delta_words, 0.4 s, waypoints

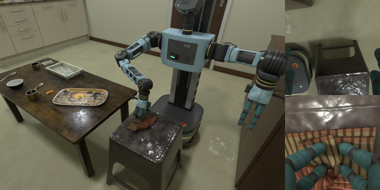R 0 705 767, -10 98 -15, 55 18 82, 18, tips 18 -17 131, 19 17 131, -19 17 131, -19 -17 131. L 428 428 483, 0 100 0, -61 0 -79, 112, tips 19 66 131, 19 -66 131, -19 -66 131, -19 66 131. Camera 705, 1 57 82, 100 -1 0

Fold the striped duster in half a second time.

R right 0 close 11t500507500i500495500m500492500r500508500 L right 0
